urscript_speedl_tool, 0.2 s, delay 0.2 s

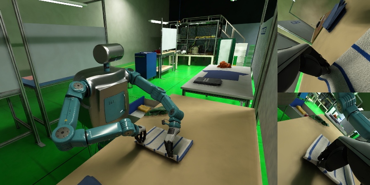R -3 584 760, 12 98 15, 59 -19 78, 0, tips 16 36 125, 22 51 126, 4 49 126. L 152 584 636, 6 94 -32, 50 25 83, 0, tips 16 -38 125, 22 -51 126, 7 -51 126. Base. Camera 1435, -1 34 94, 100 3 0

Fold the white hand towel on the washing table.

speedl(in_tool([0.000, -0.051, 0.023, 0.03, -0.01, -0.01]), a=5) # right
rq_move(255) # right
set_thumb([0.000, 0.000, 0.000]) # right
set_index([0.000, 0.000, 0.000]) # right
set_middle([0.000, 0.000, 0.000]) # right
speedl(in_tool([0.013, -0.039, 0.037, 0.02, 0.01, -0.01]), a=5) # left
rq_move(255) # left
set_thumb([0.000, 0.000, 0.000]) # left
set_index([0.000, 0.000, 0.000]) # left
set_middle([0.000, 0.000, 0.000]) # left
set_base([0.000, 0.000, 0.00])
